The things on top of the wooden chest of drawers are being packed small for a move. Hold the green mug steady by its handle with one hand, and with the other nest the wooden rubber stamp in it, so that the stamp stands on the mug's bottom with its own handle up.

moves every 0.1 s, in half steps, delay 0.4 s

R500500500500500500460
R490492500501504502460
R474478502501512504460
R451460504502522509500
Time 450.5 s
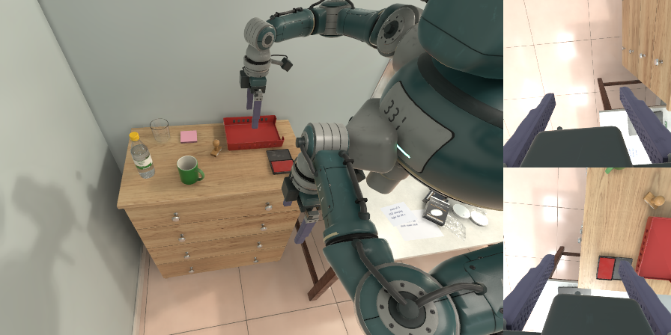C549 R510619402500600500482500598080e559556429 L532622317500600500482500598080e542568263

R432446506504532512500
R419438505505538514464
R416434505505540516500e441508464
R415432506505540516500e442490466
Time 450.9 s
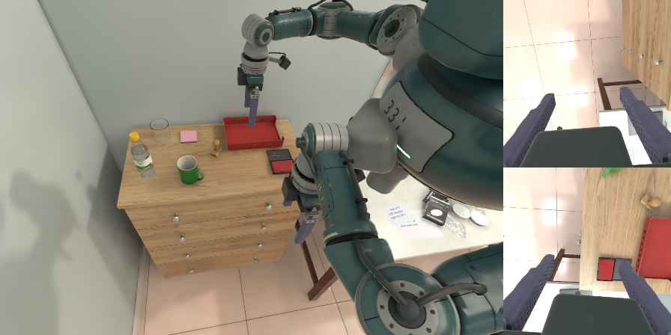C549 R507616403498600500487499599077e558557428 L532622317500600500482500598080e542568263

R414430509503540518500e443474467
R413432507503538518500e444466465
R418434507502536519500e445460463
R430444507502532516500
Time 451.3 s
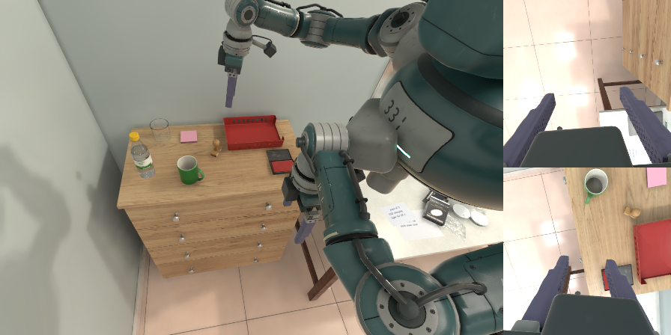C549 R492604404489599505513497599041e548561422 L532622317500600500483500598080e542567263

R446456505501524512500
R467474502500516507500
hold
R496498501
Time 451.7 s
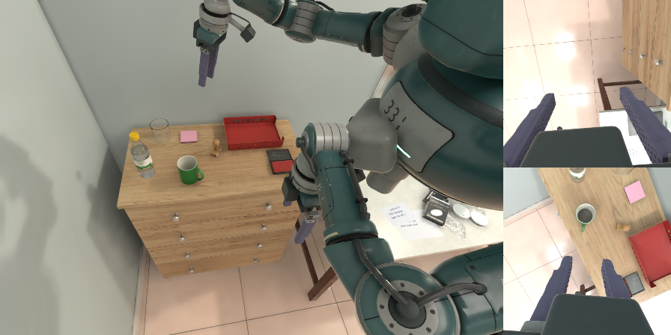C549 R475591405481598510538498592036e537555415 L532622317500600500483500598080e542567263

hold
hold
hold
R500504500 L500504500
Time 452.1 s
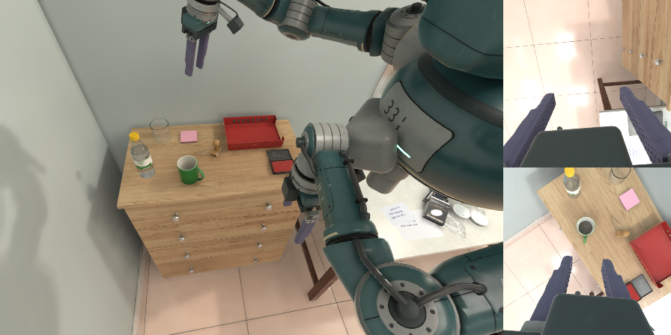C549 R470586406478597512547500588036e532551410 L532622317500600500483500598080e542567263

R500510500e501512502 L500510500e500510500
R500518500e501520502 L500518500e500518500
R501524502e501528502 L500524500e500526500
R500530500e501532502 L500530500e500532500
R500538500e501540502 L500538500e500540500
R500546500e500546500 L500546500e500546500
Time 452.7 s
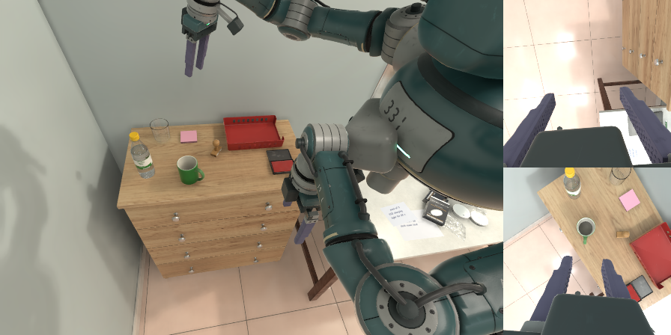C549 R469587406477597512547500588036e532552410 L532623317500600500483500598080e542568263

R500550500e501550502 L500550500e500548500
R500556500e501554502 L500556500e502552499
R500560500e504556502 L500560500e503554500
R500554500e501550502 L500554500e503550500
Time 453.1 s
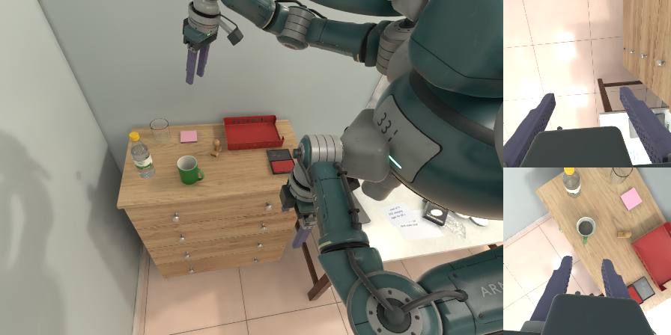C549 R469593406477597512547500588036e532558410 L532629317500600500483500598080e542574263

R500546500e501546502 L500546500e500546500
R500544500e501546502 L500546500e500546500
R500548500e501548502 L500548500e500546500
R500546500e500546500 L500546500e500546500
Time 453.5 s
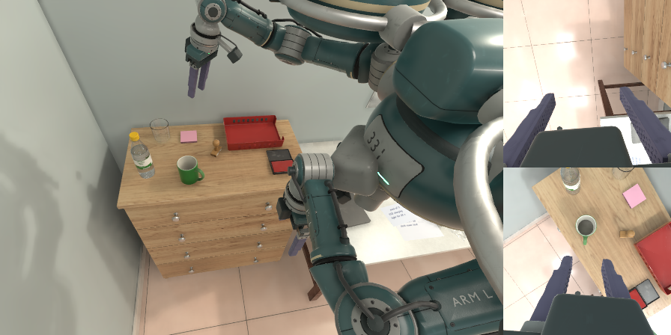C549 R469604406477597512547500588036e532569411 L532640317500600500483500598080e542585263

R500544500e500546500 L500544500e500546500
R500546500e500548500 L500546500e500548500
R500550500e501550502 L500548500e500548500
R500548500e500548500 L500546500e500548500
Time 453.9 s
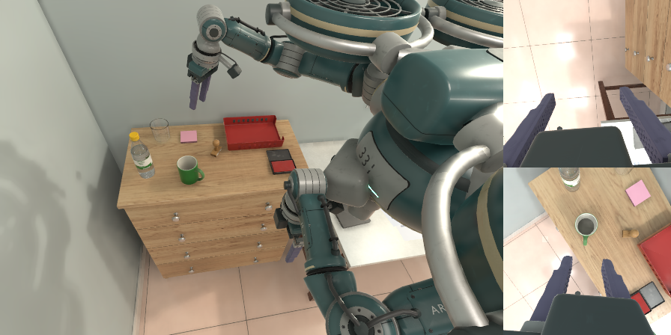C549 R470613406477597512547500588036e532578411 L532649317500600500483500598080e543594263

R500548500e500548500 L500548500e500548500
R500544500e500546500 L501546502e500546500
R500544500e500546500 L500546500e500544500
R500544500e500544500 L500544500e500544500
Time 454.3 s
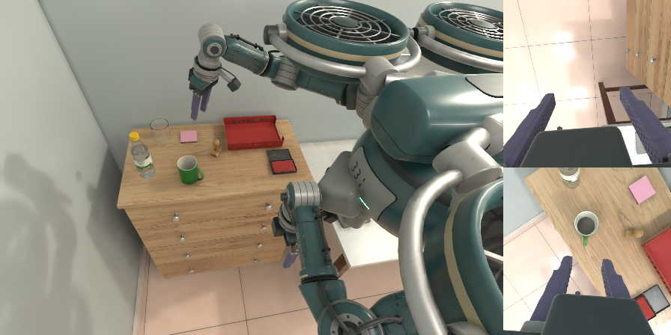C549 R469622406477597512547500588036e532587411 L532659317500600500483500598080e543603263

R499544498e500544500 L500542500e500544500
R500546500e501546502 L500546500e500546500
R500546500e501548502 L500548500e500548500
R500550500e501550502 L500550500e500548500
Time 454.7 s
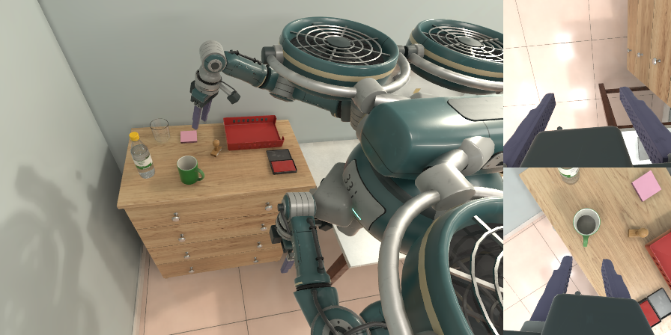C549 R470632406477597512547500588036e532596411 L532668317500600500482500598080e542612263

R500550500e500550500 L500550500e500550500
R500550500e500550500 L500548500e500548500
R500548500e500548500 L500546500e500548500
R500548500e500548500 L500548500e500548500
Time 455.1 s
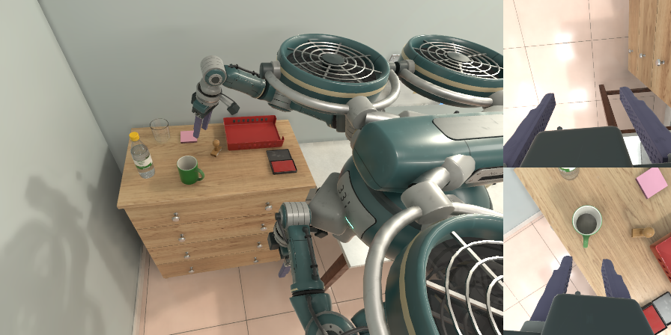C549 R470641406477597512547500588036e532605411 L532677317500600500483500598080e542621263

R500548500e501550502 L500550500e500550500
R500548500e500550500 L500548500e500548500
R500548500e500550500 L500548500e500548500
R500548500e501548502 L500548500e500548500
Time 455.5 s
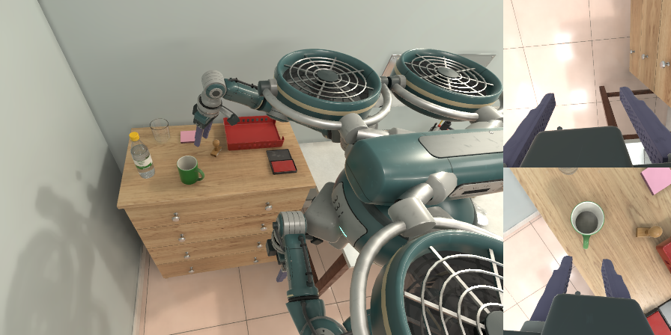C549 R469650406477597512547500588036e532615411 L532686317500600500482500598080e542631263

R500550500e501548502 L500550500e500550500
R500550500e500550500 L500550500e500550500
R500548500e500550500 L500548500e500548500
R500546500e500548500 L500546500e500548500
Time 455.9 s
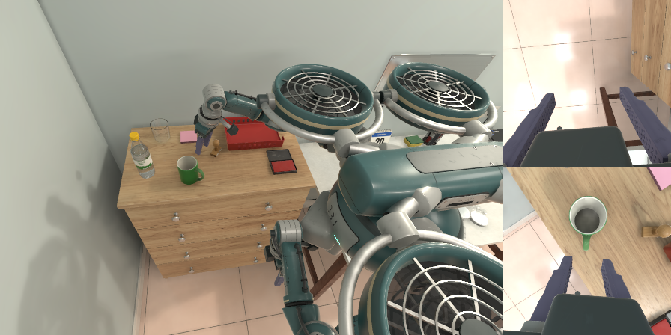C549 R469660406477597512547500588036e532625411 L532696317500600500482500598080e542640263

R500548500e500550500 L500548500e500548500
R500548500e500550500 L500548500e500550500
R500548500e500550500 L500548500e500548500
R500542500e500546500 L500542500e500546500
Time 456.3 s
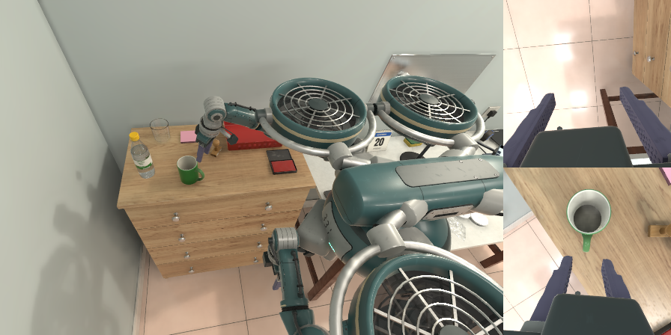C549 R469669406477597512547500588036e532634411 L532706317500600500482500598080e542650263

R500538500e499542498 L500536500e498542501
R500530500e499534498 L500530500e498534501
R500522500e500526500 L500524500e498524501
R500514500 L500516500e500516500
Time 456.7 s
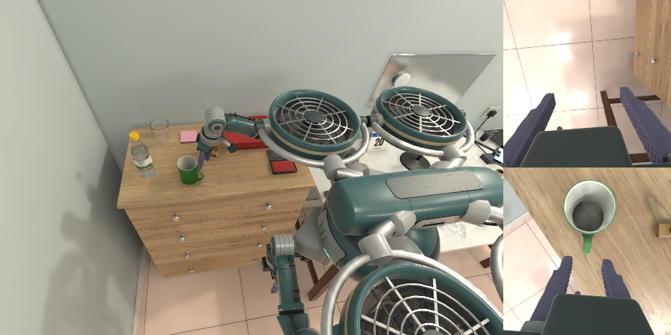C549 R469679406477597512547500588036e532644411 L532715317500600500482500598080e542660263

hold
hold
hold
R494524502
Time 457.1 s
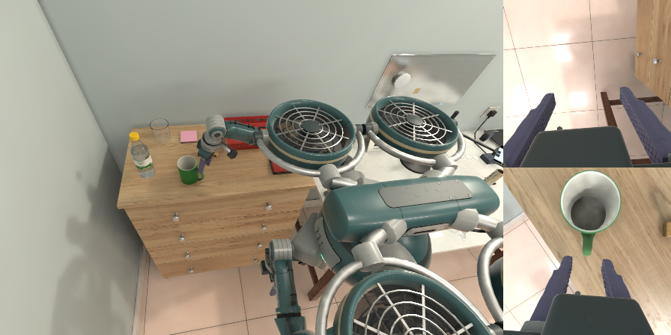C549 R470685406477597512547500588036e532651410 L532721317500600500482500598080e542667263

R488548504501500502500
R485566506
R483570508
R483566508
